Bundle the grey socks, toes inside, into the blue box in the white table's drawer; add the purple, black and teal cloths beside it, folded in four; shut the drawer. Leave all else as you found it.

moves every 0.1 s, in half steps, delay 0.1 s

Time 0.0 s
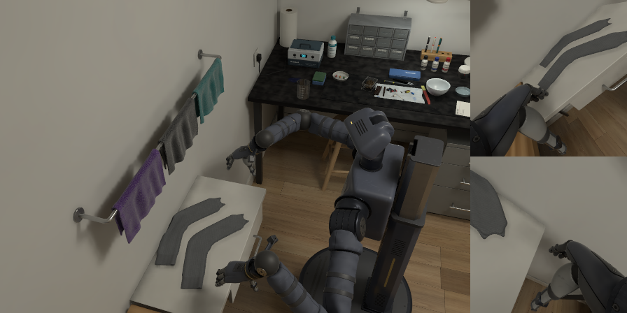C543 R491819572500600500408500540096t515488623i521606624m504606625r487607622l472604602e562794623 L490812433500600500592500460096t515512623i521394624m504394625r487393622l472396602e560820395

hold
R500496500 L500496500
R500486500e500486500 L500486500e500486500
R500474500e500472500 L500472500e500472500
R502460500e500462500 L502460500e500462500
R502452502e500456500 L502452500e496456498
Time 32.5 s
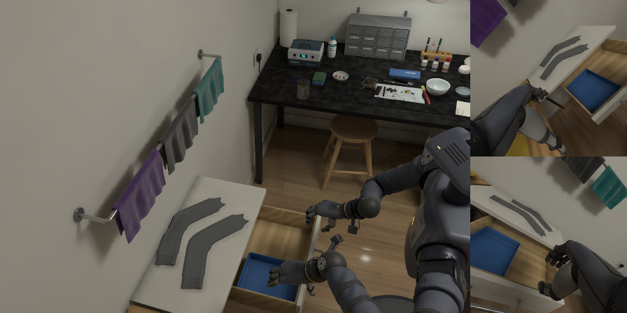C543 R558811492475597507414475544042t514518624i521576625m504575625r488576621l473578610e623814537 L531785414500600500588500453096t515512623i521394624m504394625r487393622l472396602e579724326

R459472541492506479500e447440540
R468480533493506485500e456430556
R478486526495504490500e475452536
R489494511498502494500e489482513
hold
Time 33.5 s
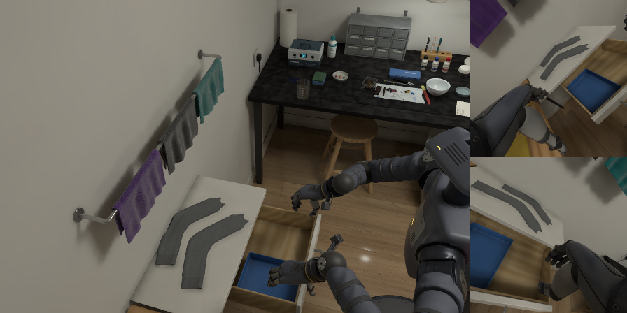C543 R550805501491600502414491550043t514518624i521576625m504576625r488576621l473578610e613802545 L531785414500600500588500452096t515512623i521394624m504394625r487393622l472396602e578724327

B533500501
B545500502
B554500502
B560500502
B562500503
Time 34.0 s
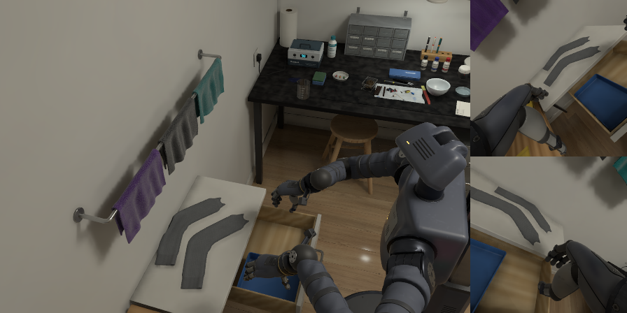C543 R523805510491600502413491549043t514518624i521576625m504576625r488576621l473578610e589802553 L504785423500600500588500453096t515512623i521394624m504394625r487393622l472396602e555724334

B561500503
B557500502
B550500502
B540500502
B527500501
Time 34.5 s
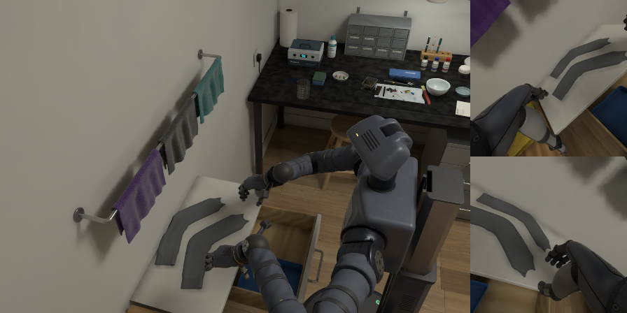C543 R498806517492600501413492548043t514518624i521576625m504576625r488576621l473578610e561802562 L480785430501600500589499454096t515512623i521394624m504394625r487393622l472396602e529724343

B513500500
hold
hold
hold
hold
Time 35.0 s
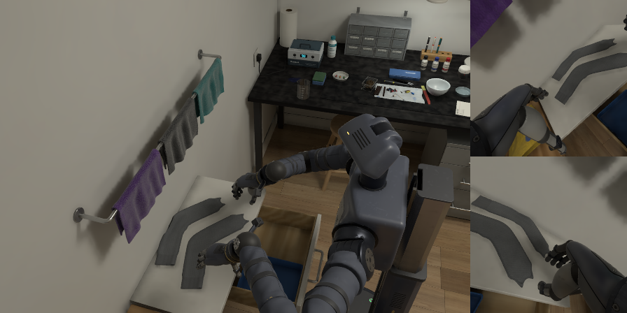C543 R495805518491600501413491548043t514518624i521576625m504576625r488576621l473578610e558802563 L478785431500600500589500454096t515512623i521394624m504394625r487393622l472396602e526724344

hold
hold
hold
Re498492506
Re492468527
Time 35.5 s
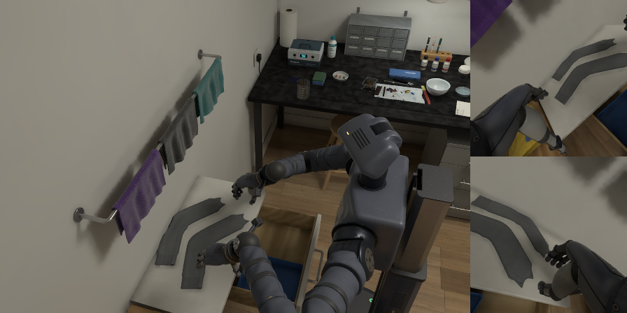C543 R495805518491600502413492548043t514518624i521576625m504576625r488576621l473578610e558802563 L478785431500600500589500454096t515512623i521394624m504394625r487393622l472396602e526724344

Re487446543
Re488434547
Re487428543
Re487426539
Re489426533
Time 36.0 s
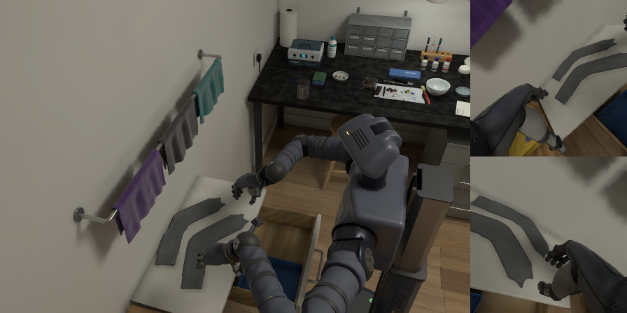C543 R495805518491600502413491548043t514518624i521576625m504576625r488576621l473578610e554784574 L478785431500600500589500454096t515512623i521394624m504394625r487393622l472396602e526724344

Re488426525
Re490424525
Re489426517
Re493450509
hold
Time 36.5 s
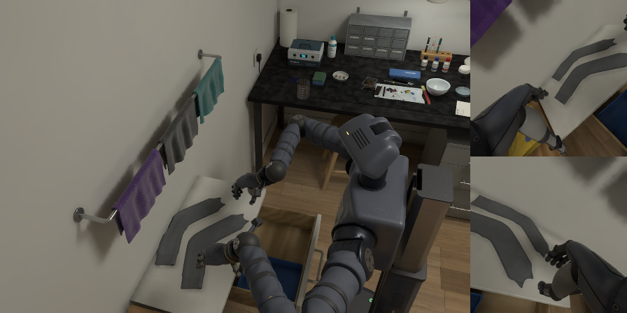C543 R495805518491600502413491549043t514518624i521576625m504576625r488576621l473578610e552766580 L478785431500600500589500454096t515512623i521394624m504394625r487393622l472396602e526724344

hold
R494500504 L489500509t500499500i500501500r500501500l500501500
R487500509500502498500 L475502518500498500500t500493502i500504501m500502500r500504500l500502501
R479502514500506498500 L462506529500496500500t500498501i500502501m500503500r500503500
R473502514500506498500 L453508536500494500500t500489503i500506502r500505500l500503502
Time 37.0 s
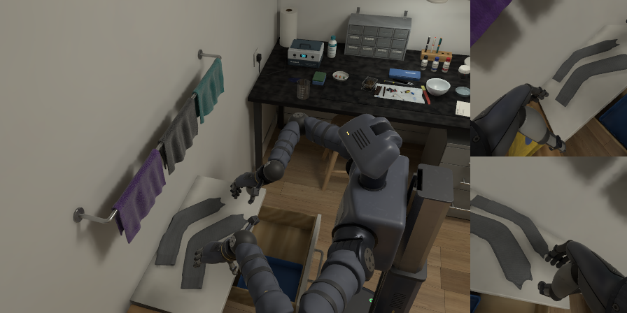C543 R493805519492600502414492550043t514518624i521576625m504576625r488576621l473578610e552766580 L473786434500600500589500455096t515508624i521397625m504396625r488396622l472397603e522719349

R471502516498506498500 L449510538500494500500t500482503i500510503m500504501r500503500
R471504516498506498500 L451512538500494500500t500497500i500504500m500505500r500505500l500501501
R473506516500506498500 L453514536500494502500i500500499r500503500l500503501
R475506514500506498500t501501500 L455516536500494502500t500506498i500496498m500504500r500504500l500504502
R475506514500506498500t501500501e494494496 L455518534502494500500t500501499i500495498m500504500r500503500
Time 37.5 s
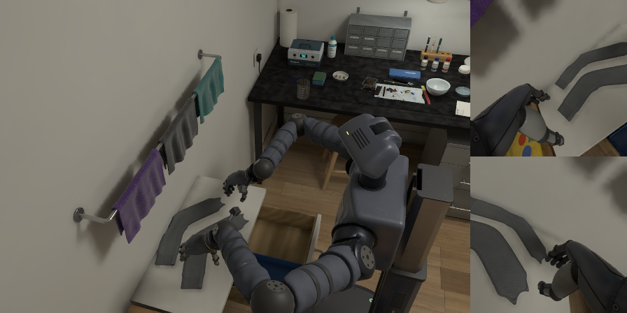C543 R485806524494600501417495555043t515518624i521576625m504576625r488576621l473578610e550766579 L460789444500600499592500460083t515502625i521406627m504402625r488402622l472404606e511712364

R475508514500506498500 L456520532502496500500t500498499i500499498m500505500r500505500l500502501
R475508514500508500500 L458522531500494502500t500497500i500502498m500504500
R475510514500508500500 L460524531500494502500t500490501i500498500r500501500
R477510514500506498500 L460524531500494502500t500497500i500497499m500503500r500503500l500503501
R477510514498506498500i500499500m500499500 L462526529500494500500t500497500i500507499m500505500r500505500l500504502
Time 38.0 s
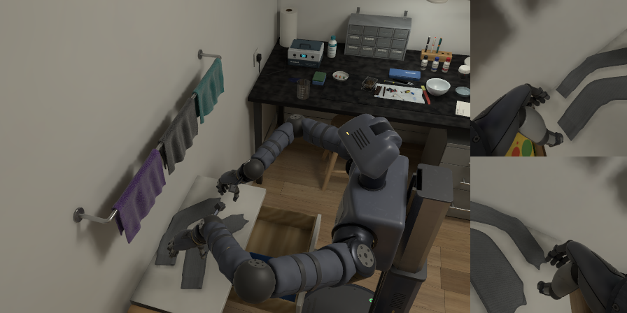C543 R479809527496600501420496560043t515518625i521576625m504576625r488576621l473578610e549766577 L448795453500600500594500465074t515495625i521403627m504407626r488407622l472407608e502713377

R477512512498506498500 L464528527500494500500i500507499m500505500r500505500e473520538
R479514512500506498500 L464528527t500497500i500508499m500505500r500505500l500505501
R479514512500506498500 L466528525500496502500i500503500m500504500
R479514512500506498500 L468530525500494502500i500504500m500505500r500505500l500502500
R479514510500506498500 L468532525500494500500t500497500i500504500l500499499e477528534
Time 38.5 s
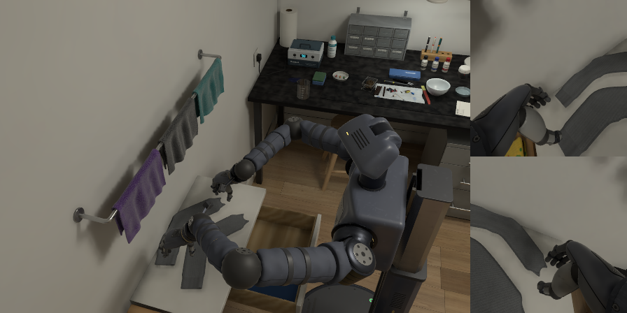C543 R472813531499600500424499565042t515518625i521575625m504575625r488576621l473578610e547768575 L438804461500600500595500470062t515493625i521415626m504416626r488416622l473417611e495718388

R481514510500508498500l500499500 L470530522500494500500i500504500m500505500r500505500l499498498e478542522
R481516510500508498500 L481520512t500497500i500504500l499497498e485534509
R483514507500506498500 L492508505t500497500i500503500
R488506505 Lt500497500l500502500
Li500502500m500501500l500503500
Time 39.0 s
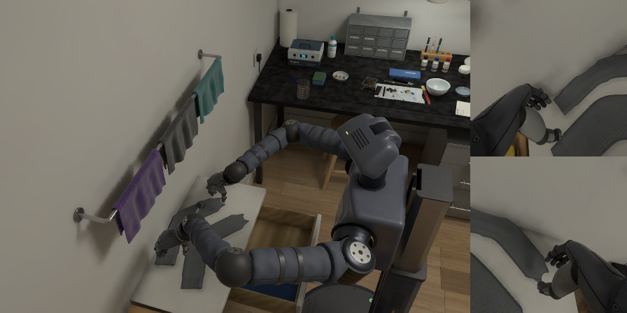C543 R468816533501600500428500569042t515518625i521575625m504575625r488576621l473578610e544769572 L434808463500600500596500472054t515488625i521420626m504420626r488420622l472415609e492724391

L502500500t500491499i500506499m500503499
Lt500498500i501500500m500500499
L502500496t500498500i500503500m500504500r500504500l500504500
R502500500 L509496487t500496500i500504500m500504500r500505500l500505500
L518492474r500505500l500505500
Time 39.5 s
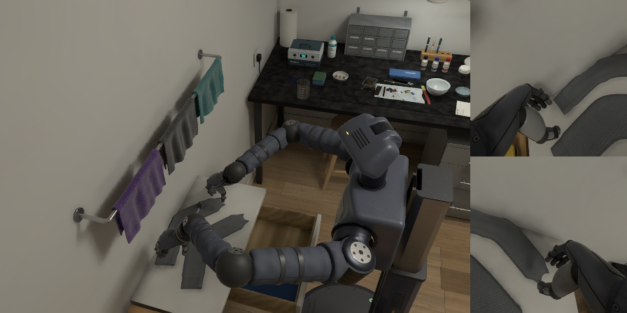C543 R468816533500600500427500569042t515518625i521575625m504575625r488576621l473578610e544769572 L436807461500600500596500472041t515482625i521426625m504425625r488424622l472422609e492724390

L527488460t500495499m500501500
L534484447502500500500t501485497i500507499m500503499
L537484441t500497500i500502500m500501500
L539484441500502500500t499504501i500498501
L538484443i500496501
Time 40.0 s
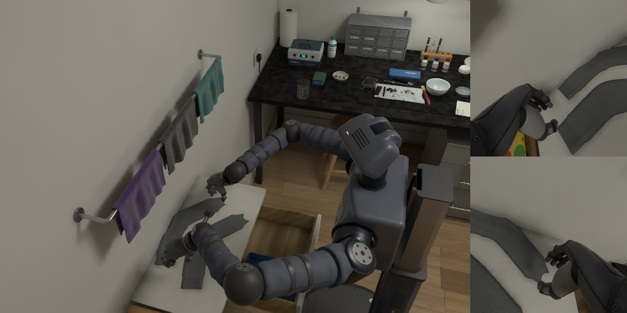C543 R468816533500600500427500569042t515518625i521575625m504575625r488576621l473578610e545769572 L444804449500600501596501471033t515475624i521429625m504427625r488426622l472424609e499721375

L538484443
L538484443e544486444
L540484443e546488446
L540484443
L537484441
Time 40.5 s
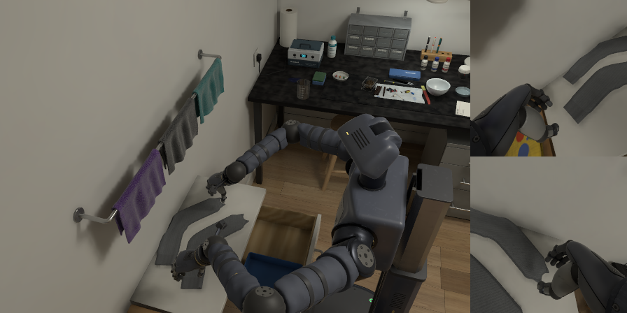C543 R468816533500600500427500569042t515518625i521575625m504575625r488576621l473578610e545769572 L454799433499600500596501471038t515479624i521427626m504427625r488426622l472424609e511720358

L537484441500502498500
L538484443
L538486443
L538486443
L534486447
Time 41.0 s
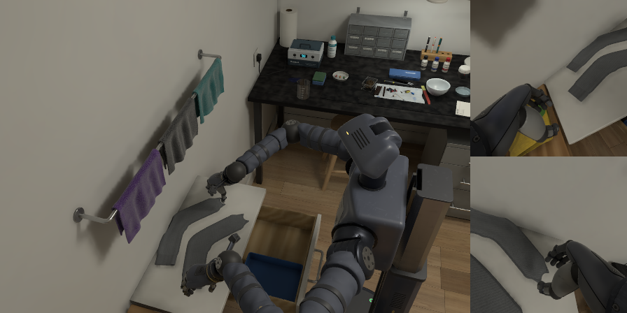C543 R468816533500600500427500569042t515518625i521575625m504575625r488576621l473578610e545769572 L466795416500600501595500470038t515479624i521427626m504427625r488426622l472424609e528732340

L529488456500502500500
L522490468
L516494479
L509498489
L502500496
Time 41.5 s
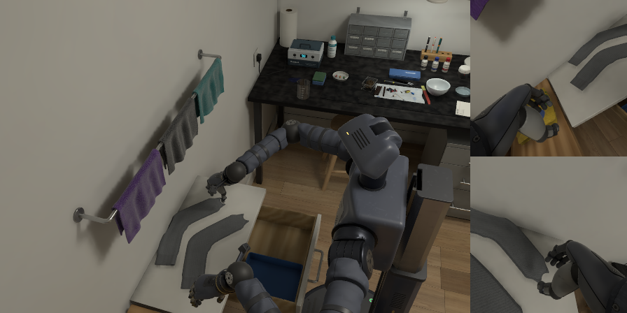C543 R468816533500600500427500569042t515518625i521575625m504575625r488576621l473578610e545769572 L470793410500600501595501469038t515479624i521427626m504427625r488426622l472424609e537749333

hold
hold
hold
hold
L498500496500498500500
L495502492502496500500
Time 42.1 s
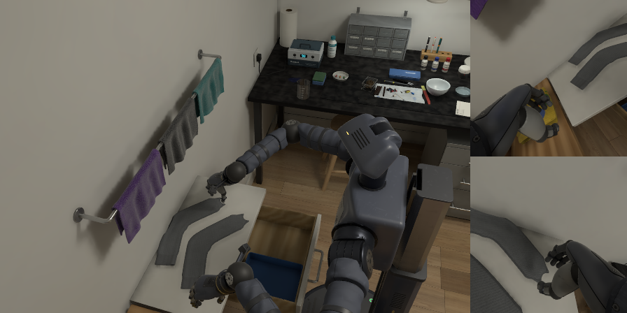C543 R468816533500600500427500569042t515518625i521575625m504575625r488576621l473578610e545769572 L470793409500600501595500470038t515479624i521427626m504427625r488426622l472424609e537749334

L493506491504494500500
L489508489506492498500
L487510487506490498500
L487512485508488497500e506524500
Re500496502 L485516487508488495500e504536500
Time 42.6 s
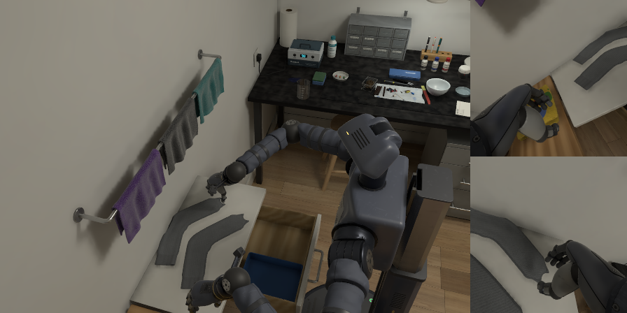C543 R468816533500600500427500569042t515518625i521575625m504575625r488576621l473578610e544769572 L467796406501600506597500478038t515479624i521427626m504427625r488426622l472424609e539753333

L483518489510488495500e498536504
L479522494512488495500e498538504
L482528499512488495500e495544508
L478526506512488495500e491544511
L479530514511490493500e483544515
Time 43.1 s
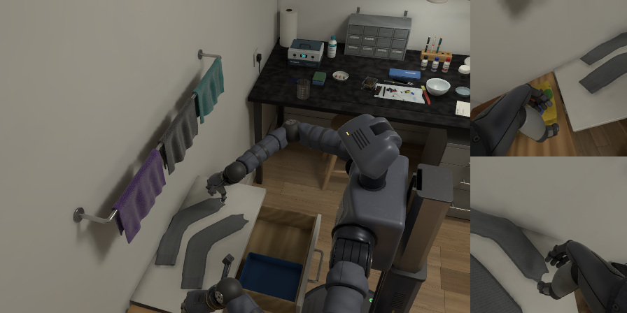C543 R468816533500600500427500569042t515518625i521575625m504575625r488576621l473578610e544768572 L462802406505598517599497489038t515479624i521427626m504427625r488426622l472424609e538764335

L478532524511494493500e477544520
L475530534511496493500e472544524
L475528544511496493500e466540529
L476526554509500493500e458534533
L475522562506502496500e453528538
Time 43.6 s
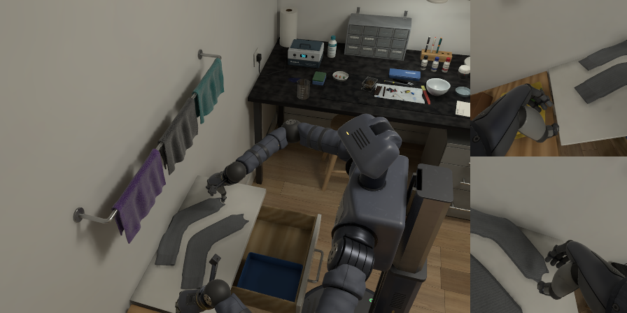C543 R468816533500600500427500569042t515518625i521575625m504575625r488576621l473578610e544769572 L455810418512595527599490491038t515479624i521427626m504427625r488426622l472424609e529775342

L475518568504504496500e449522542
L476514572502506498500e445512544
L478508574500508500500e443502547
L478502576498508500500e444496549
L480496574494510502500e444488551
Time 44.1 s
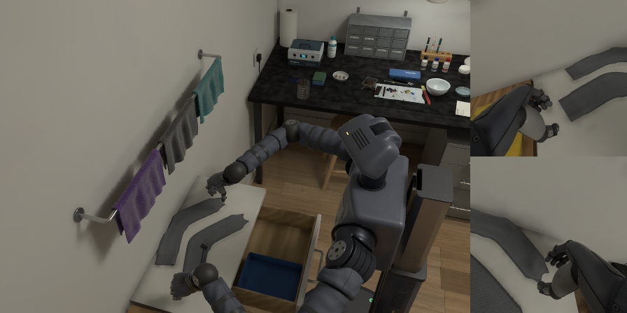C543 R468816533500600500427500569042t515518625i521575625m504575625r488576621l473578610e544768572 L449813437515595526598488485038t515479624i521427626m504427625r488426622l472424609e514778354

L479492570492510505500e446480550
L481490564490508505500e450474548
L480486558489508507500e453470546
L480482550489508509500e457464543
L481482544487506509500e463462541
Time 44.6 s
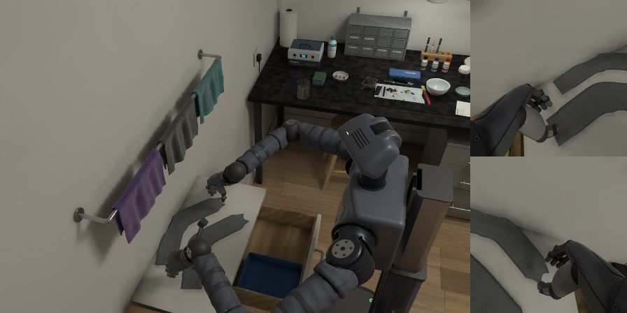C543 R468816533500600500427500569042t515518625i521575625m504575625r488576621l473578610e544769572 L443810451512598516597492478038t515479624i521427626m504427625r488426622l472424609e501771367

L481480538487506511500e469462537
L482480531487504511500e473462534
L482480524489504509500e478462528
L483480517489502509500e482466526
L487484513491502509500e487472519
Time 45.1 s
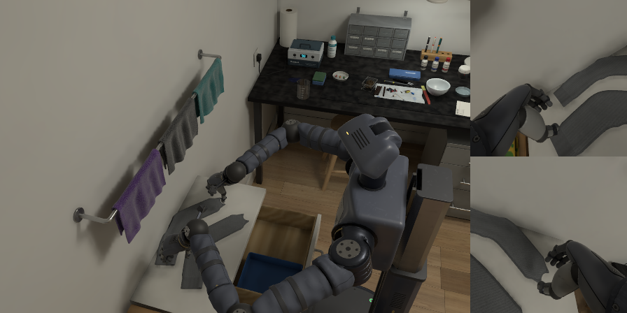C543 R468816533500600500427500569042t515518625i521575625m504575625r488576621l473578610e544769572 L438805459503600503597498475038t515479624i521427626m504427625r488426622l472424609e493761376

L491486509492502507500e491480515
R500500500 L492490507496502504500e495484508
L494494504496500502500
hold
hold
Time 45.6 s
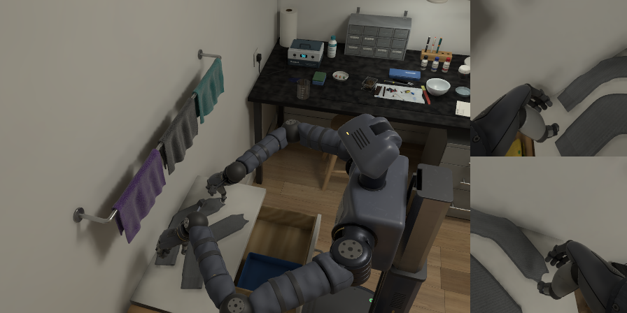C543 R468816533500600500427500569042t515518625i521575625m504575625r488576621l473578610e544769572 L436803460500600500597500474038t515479624i521427626m504427625r488426622l472424609e492757379

R498500502500502500500t500501500i500499500m500499500r500499500 L494506504
R494504502l500499500 L489512511
R490508503500504500500 L481520520500498500500
R488510505500506500500 L476526524
R490512505498506500500 L474530524502498502500
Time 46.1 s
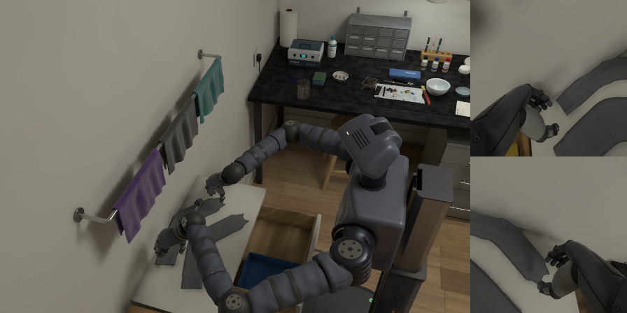C543 R466818534500600500430500571041t515519625i521575625m504575625r488576621l473577610e543769571 L432807464500600500597499475038t515479624i521427626m504427625r488426622l472424609e490759384

R490512505498506500500 L478532522502498502500
R492514503500506502500 L481532520
R492514505500506502500 L481532518500498500500
R492516505500506500500 L485534513500496500500
R492516503 L489536513
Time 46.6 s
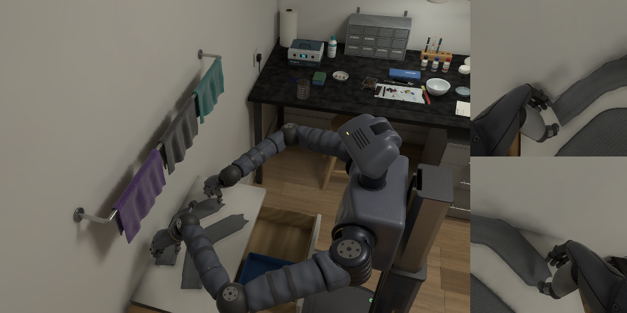C543 R464822535500600499434500575041t515519625i521575625m504575625r488576621l473577610e542771569 L427816469500600500597500477038t515479624i521427626m504427625r488426622l472424609e489764391

R494518502500504500500 L489538509
R496518502 L491538507500498500500e499512516
R496520502 L494536506e499510514
R498518502 L496532506500498502500e501512510
R500514502500502500500 L498526504
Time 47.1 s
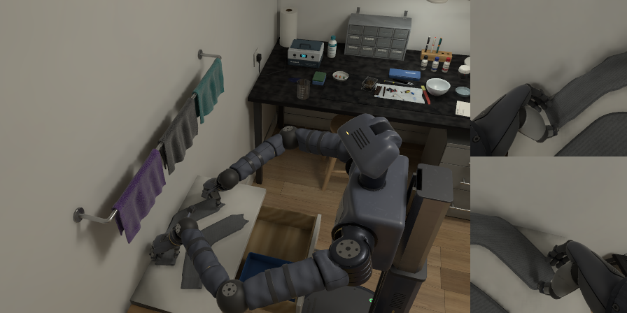C543 R462827535500600499435501576041t515519625i521575625m504575625r488576621l473577610e542774568 L424826471500600500598500479038t515479624i521427626m504427625r488426622l472424609e489767395

R498508502 L498518500
hold
L500502500
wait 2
R502500500
R500502500 L500504500
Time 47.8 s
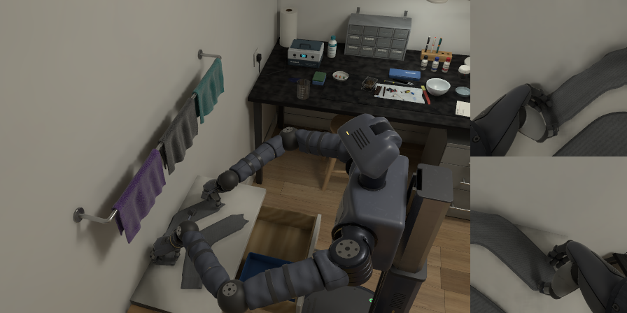C543 R462828536500600499436500577041t515519625i521575625m504575625r488576621l473577610e542774567 L424828471500600500598501479038t515479624i521427626m504427625r488426622l472424609e489769396

R500504500 L500506500
L500506500
L500506500
R500502500 L502506500
L502506500
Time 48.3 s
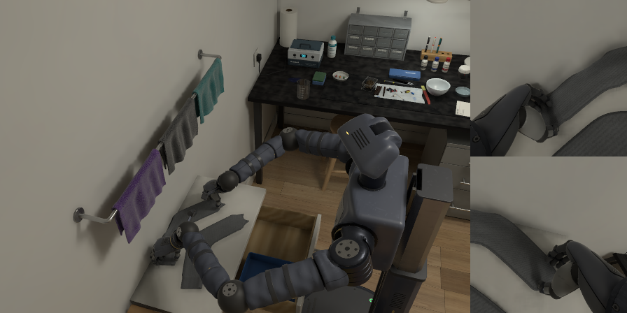C543 R462828536500600499436500577041t515519625i521575625m504575625r488576621l473577610e542774567 L424829471499600501598501479038t515479624i521427626m504427625r488426622l472424609e489769396

R500504500 L502506498
L500506498
L500508500
R500502498 Lm499500501
R500504498
R500504500
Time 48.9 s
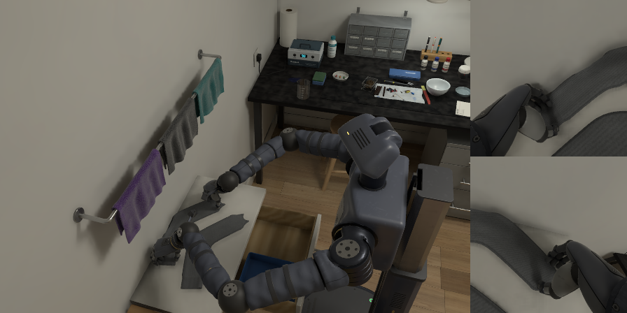C543 R462829535500600499436500577041t515519625i521575625m504575625r488576621l473577610e542775567 L424830471499600501598501479037t515479624i521427625m504427625r488426622l472424609e489770396

hold
Li501499500
hold
Rt499501499
Lm500499501
R500504500 L502508498
Li500499500
R498506500
Rm501500500 L500510498m500499500
R500506500
Rt501504500i500498500m500499500r500494500l500494500 Lt500496500i500501500m500501500r500506500l500506500
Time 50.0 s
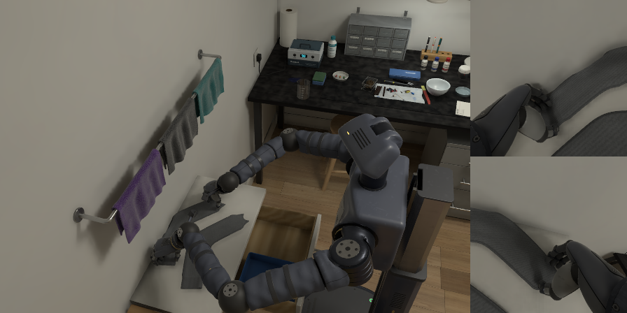C543 R462830536499600500436500577039t515520624i521574625m504574625r488576621l473577610e542775567 L424830471499600501598502479038t515479624i521427625m504427625r488426622l472424609e489770396

Rt501515497i500492499m500496499 L500510500t501489498i500505499m500503499
Rt502525494i499487498m500493499 Lt502481496i500509499m500505499
Rt502523493i499487497m500493498r500497500l500497500 Lt502483495i500509498m500506499r500503500l500502500
Rt501514496i500491498m500494499r500495500l500496500 Lt501485495i499510498m500506499r500503500l500503500
R500504500t500500501i500497500m500496500r500494500l500495500 L504510498t500495499i500505499m500504500r500504500l500504500
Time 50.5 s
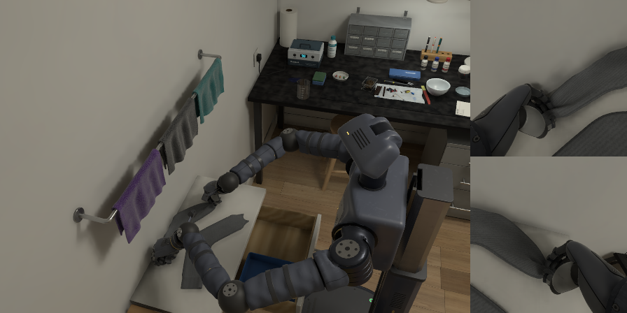C543 R462830536500600499436500577003t517545618i520560623m504566623r488568621l473569610e542775567 L424830471499600501598501479009t517459620i521437623m504433623r488433622l472431609e489770396

R500504500t499493503i500500501m500498501r500495500l500495500 Lt499503502i500500501l500504500
Rt499492504i500501502r500496500l500496500 Lt499507503m500501501r500503500l500503500
R500506500t499492503i500502501m500500501r500497500l500496500 Lt499507503r500503500l500503500
Rr500497500 L500510500t499506502i500498501m500500501r500503500
Rt500495502i500503501m500500501r500499500l500499500 Lr500501500
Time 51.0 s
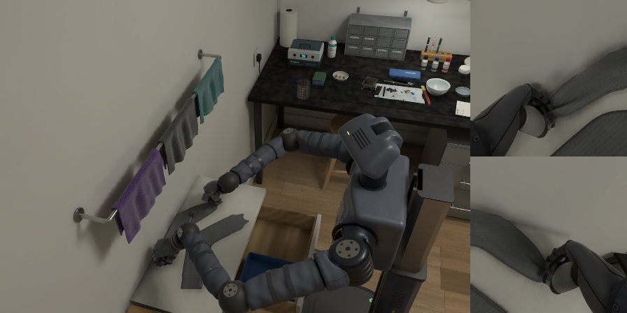C543 R462830536499600499436500577010t516537622i521560624m504564624r488560621l473562610e542775567 L424830471499600501598501479013t515465623i521439624m504436624r488439622l472436609e489770396

Rt500492502i500505501m500502501r500503500l499503500 Lt500505501i500496501m500498501r500498500l500498500
Rt499489502i500507501m500504501r500507500l500507500 Lt500507502i500494502m500497502r500494500l500494500
Rt499489502m500505501r500508500l500508500 Lt500508502m500496502r500494500l500494500
R498508500t499490502i501505501 Lt500508501i500494501
R498508500t500491502i501504501m499504501 Lt500507501i501494501m500496501
Rt500491502i501504501 Lm500496501
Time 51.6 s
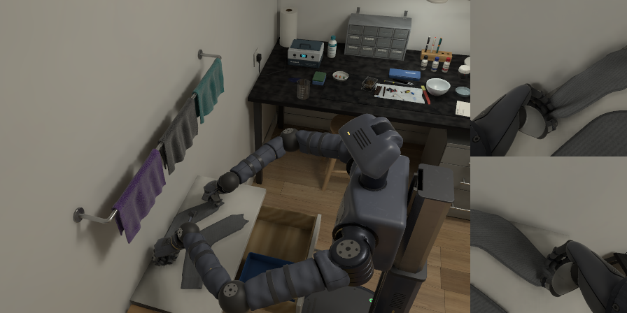C543 R462830536499600499436500577024t515528624i521567625m504568625r488569621l473571610e542775567 L424830471499600501598501479023t515472624i521434625m504434625r488432622l472430609e489770396

Lt499505500
R500508500t500501500i499500500m501500500r500494500l500494500 Lt500498499i500499500m500500501r500505500l501505500
Rt501510498i499495499m500498499 L500510500t501489498i500503500m500502500
R498506500t502517496i499491498m500496499 Lt502480495i499508498m500505499
Rt502518495i500491498m500495499 Lt502474491i499513497m500507498
